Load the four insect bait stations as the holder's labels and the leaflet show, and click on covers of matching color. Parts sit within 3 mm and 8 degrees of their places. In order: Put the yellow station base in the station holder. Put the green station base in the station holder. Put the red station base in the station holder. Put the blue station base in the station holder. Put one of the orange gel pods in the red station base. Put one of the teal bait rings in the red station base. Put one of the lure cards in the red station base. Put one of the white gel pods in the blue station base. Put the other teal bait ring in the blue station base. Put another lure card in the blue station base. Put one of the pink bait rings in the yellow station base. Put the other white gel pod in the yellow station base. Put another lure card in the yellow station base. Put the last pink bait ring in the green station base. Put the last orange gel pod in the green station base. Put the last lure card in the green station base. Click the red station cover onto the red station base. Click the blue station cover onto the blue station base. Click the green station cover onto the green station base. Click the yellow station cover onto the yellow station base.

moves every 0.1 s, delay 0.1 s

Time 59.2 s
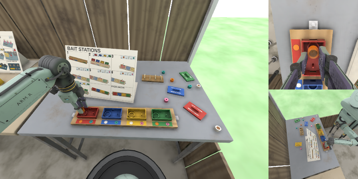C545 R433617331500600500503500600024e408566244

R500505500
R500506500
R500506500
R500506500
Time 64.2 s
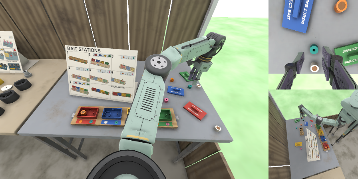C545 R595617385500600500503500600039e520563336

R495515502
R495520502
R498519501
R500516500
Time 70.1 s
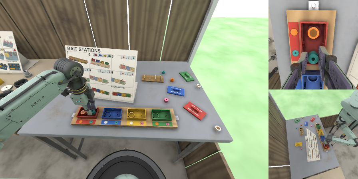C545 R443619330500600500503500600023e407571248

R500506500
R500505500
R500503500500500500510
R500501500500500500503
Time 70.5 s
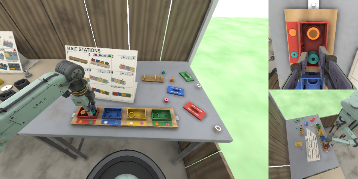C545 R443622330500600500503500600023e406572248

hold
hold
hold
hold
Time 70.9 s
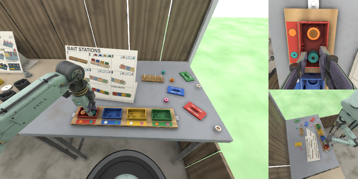C545 R443622330500600500503500600026e406573248

hold
R500487500
R503475501500499500494e502484503
R520469505500494500500e504475515
R540472509499488500500e506471529
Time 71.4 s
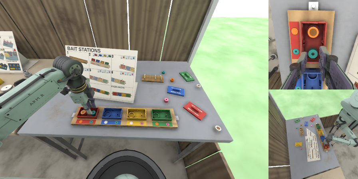C545 R443617330500600500502500600026e407570249

R555481513499484500500e507473538
R562490514500482500500e511474545
R564497514500481500500e514477548
R564500514500481499500e518478550
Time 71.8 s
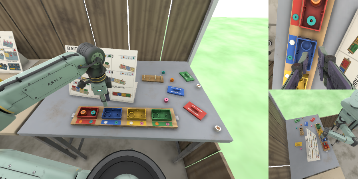C545 R466608336499600500479500598020e410558263

R565500514500480499500e523478552
R566500514500479499500e525492558
R564500515501478499500e529498558
R562500518501478499500e533506560
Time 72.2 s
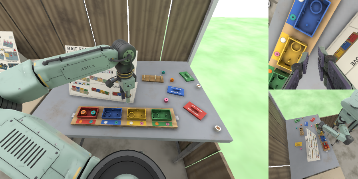C545 R493608341500600499452501588020e419550285

R558500528501478499500e538503557
R553501538500478499500e542500552
R544500547500478499500e543500545
R538500552501479500500e542511543
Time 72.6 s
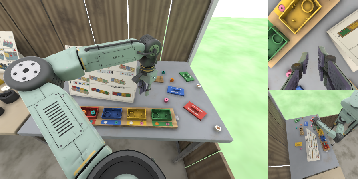C545 R516608354500600499427501568020e434551308

R533501555501479500500
R532501556501479500500
R533500558501479500500
R533501557501481500500e552503525
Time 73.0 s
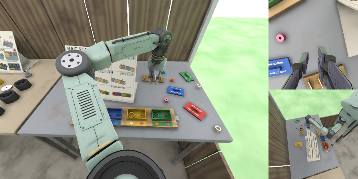C545 R530609376500600499410500544020e453554325

R532503557502482499500e555505523
R530505554502483500500e556509519
R527510548502485500500e554512516
R522514538502488500500
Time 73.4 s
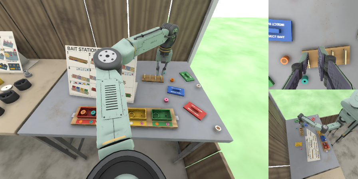C545 R542609396500600498403500523020e477557335

R512517524502492500500
R504517512501496500500
R499512505
hold
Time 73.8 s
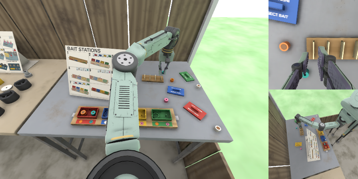C545 R549617407500600499401500510020e490562339

hold
R499500500
R499502500
R499511500
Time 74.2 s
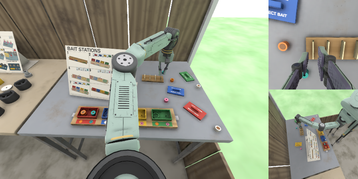C545 R549617407500600499401500511020e490563339

R500520500
R500522500
R500517500501500500500
R500509499
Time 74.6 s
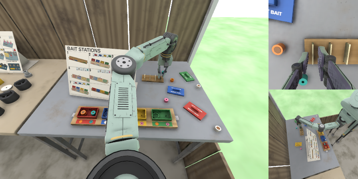C545 R548624407500600499401500511020e489566339

hold
hold
R500499501500500500480
hold
R500500500
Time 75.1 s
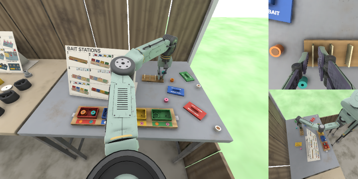C545 R548625407500600500401500511020e488567339

Re500496499
hold
hold
hold
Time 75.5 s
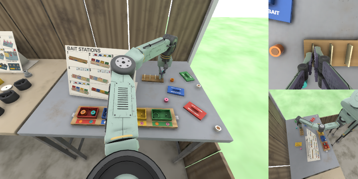C545 R548625407500600500401500511003e488566339

hold
hold
hold
R500486500
R499472497
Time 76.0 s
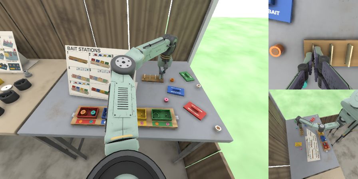C545 R548625407500600500401500511002e488566339

R490462484
R480463468500499500500e461474488
R469473455e445475482
R465486446e440481477
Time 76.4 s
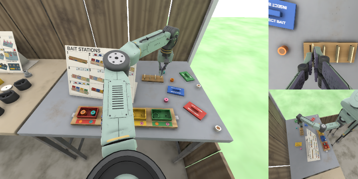C545 R545612400500600501401500510002e480558336

R462496441498499500500e439486473
R464499442e445490471
R463500441498499500500e447491467
R463501441498499500500e450497466
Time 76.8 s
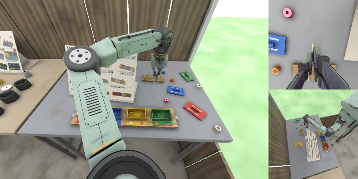C545 R532608381500600502400500509002e456552326

R462501442e451511467
R459501443498499500500e451515463
R454501450
R447500457498498501500
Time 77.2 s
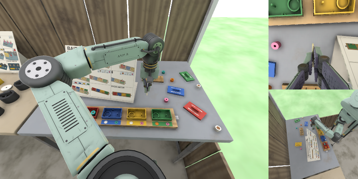C545 R515608355501600501400501508002e436553311

R441500470e459504444
R434501479e464502439
R431501485499499500500e469507439
R432501487e474513442
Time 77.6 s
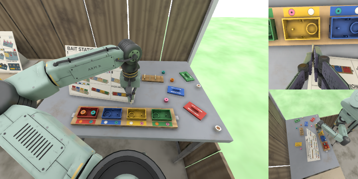C545 R492608341500600500400500506002e419556288

R432500488e479515444
R431501487500499501500e484516446
R433502487e489515450
R435504487499499501500e494507454
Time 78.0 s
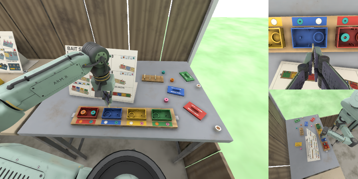C545 R464609336501600500400501505002e409562265

R443508488499499501500e497504460
R453512490e498506469
R472516494
R487517498
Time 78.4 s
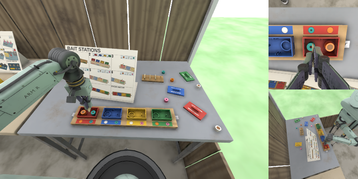C545 R441611331501600500400501503002e408566249

R498512500
hold
hold
R500500500
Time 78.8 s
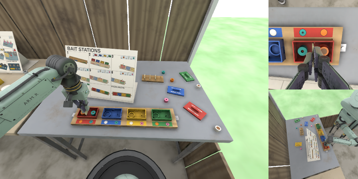C545 R438616331500600500400500503002e407568247

hold
R500502500
R500504500
R500506500
R500506500
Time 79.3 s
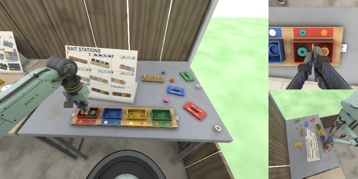C545 R438617331500600500400500503002e407569247

R500506500
R500506500
R500506500
R500506500
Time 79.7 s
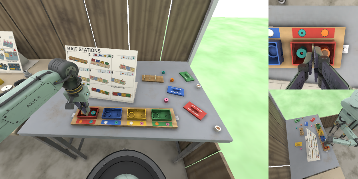C545 R438620331500600500400500503002e407570247

R500506500
R500505500
R500503500500500500510
R500501500500500500503
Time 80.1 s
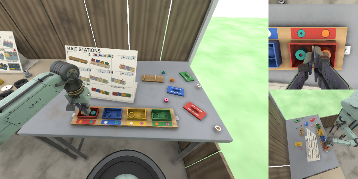C545 R438622331500600500400500503003e407572247

hold
hold
hold
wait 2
R500491500
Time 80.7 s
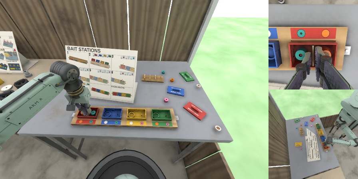C545 R438622331500600500400500503008e407572247

R500481500e501489499
R500474500e502484499
R500473499500500500532
R500477500
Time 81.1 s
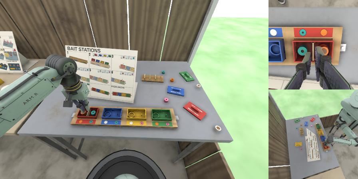C545 R438614331500600500400500503008e407568247

R500483500
R500492500
R500497500
hold
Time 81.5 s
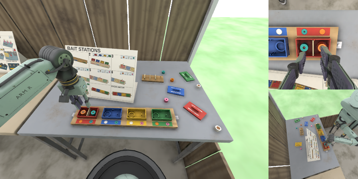C545 R438608330500600500400500503036e408565247

hold
hold
B502495500
B505487500
B508477500
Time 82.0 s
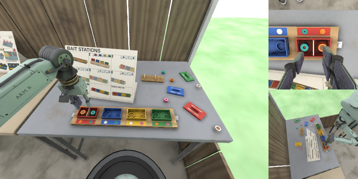C545 R438608331500600500400500503040e408565247

B509469500
B511465500
B511463500
B511465500
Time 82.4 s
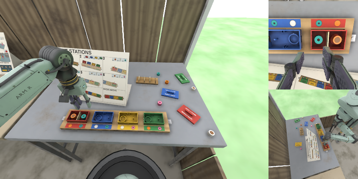C545 R438608331500600500400500503040e408565247

B510468500
B508475500
B505484500
hold
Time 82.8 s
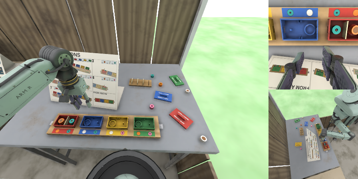C545 R438608330500600500400500503040e406564246

hold
hold
hold
hold
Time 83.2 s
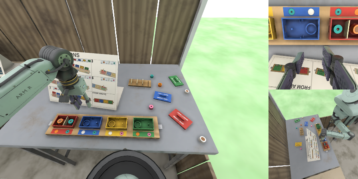C545 R438608330500600500400500503040e408565247

R502500500
R513500500500503500500
R529500500500507500500
R547500500500511500500e501495521
R559500500500514500500e502493529
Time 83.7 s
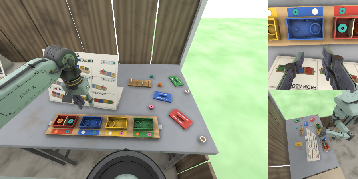C545 R441608330500600500400500506040e408564249

R567500500500517500500e505490539
R570501500500519500500e508491547
R567501504500519499500e512492553
R567500509500520499500e517491559
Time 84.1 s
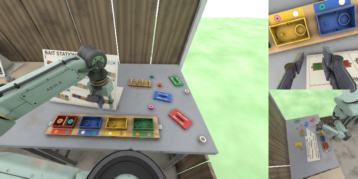C545 R469609331499600500405499530040e410561264

R566500518500521499500e525491566
R563500524499521499500e531493567
R562500528499521499500e537495566
R562500529500522499500e542497562
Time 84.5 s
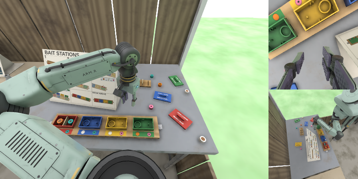C545 R496608337499600500417500556040e419556291

R563500529501522499500e547499558
R563500528501522499500e550500552
R562500527501521499500e552501546
R563500527501522499500e556503542
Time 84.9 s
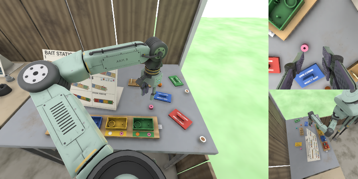C545 R521609348499600499438500579040e438556315

R563501526501521499500e559504537
R563501525501520499500e560503531
R564500525501520499500
R563500525501520500500
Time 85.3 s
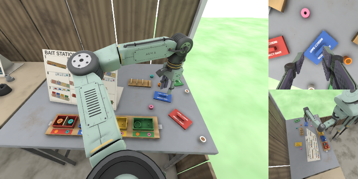C545 R547609358500600499464501593040e462557330

R564503525501519500500e566507517
R562506524501517499500e564506511
R554510521501514499500e556508506
R543513517502512499500
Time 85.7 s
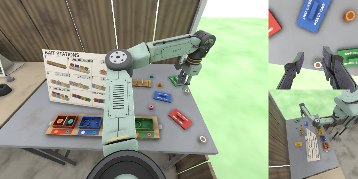C545 R573610368499600499490501600040e489559338

R527517511502508499500
R512518506501504499500
R502513504
hold
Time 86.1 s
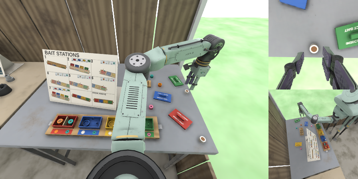C545 R586616372500600499503501600040e503564339

R500500500501500500500
hold
R500501500
R502507500
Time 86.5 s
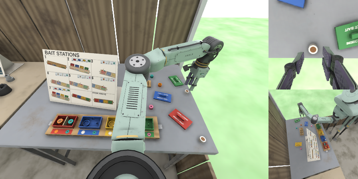C545 R586617373500600500503500600040e503565339

R504514500
R504518499
R502517500e500506501
R500514500e500504501
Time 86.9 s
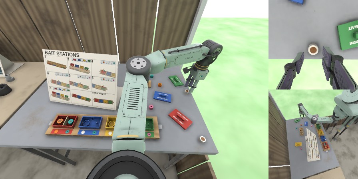C545 R587622373500600500503500600040e503567339

R499510500e500503501
R500506500
hold
R500500500
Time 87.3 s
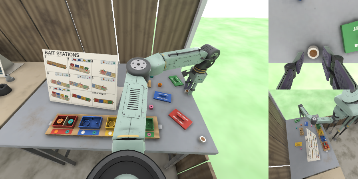C545 R587626373500600500503500600040e503569340

R500499500500500500480
hold
R500500500
hold
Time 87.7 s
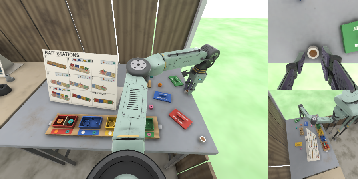C545 R587626373500600500503500600032e503569340

hold
hold
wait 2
R500487500
R497472499
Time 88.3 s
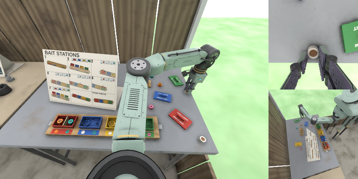C545 R587626373500600500503500600024e503569340

R484460494e485478497
R466459487e466476496
R450470481e448482495
R440483478e437490492
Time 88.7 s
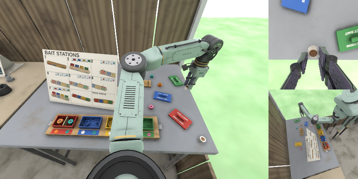C545 R581613370500600501503499600024e496561339

R437495477e434496488
R435499475e435499484
R435500475e436501479
R436500476e439503475
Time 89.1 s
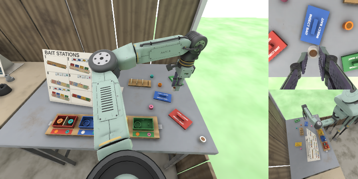C545 R559608362501600501503499600024e470559334

R435501475e440504470
R436500475e444505466
R435500475e444507460
R435501475e446509455
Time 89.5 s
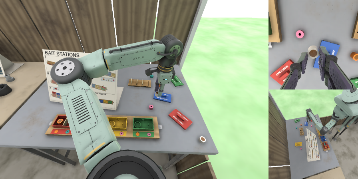C545 R533608352501600501503499600024e445560322

R437501476e450509451
R437500475499501501500e454496441
R436500475e458495435
R436500475e462506434
